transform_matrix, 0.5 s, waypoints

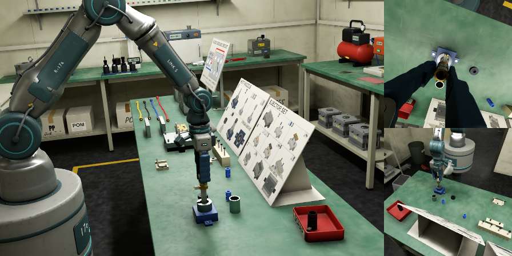R 523 134 142, -1 -1 -100, -14 99 0, 27. Base. Camera 475 -1077 684, 2 95 -30, 100 -4 -7
matrix: -0.990 -0.140 -0.008 0.523 -0.140 0.990 -0.006 0.134 0.009 -0.005 -1.000 0.142; gripper: 0.027
base: 0.000 0.000 0.000

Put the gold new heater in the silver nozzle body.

matrix: -0.990 -0.140 -0.006 0.523 -0.140 0.990 -0.006 0.134 0.007 -0.005 -1.000 0.101; gripper: 0.015
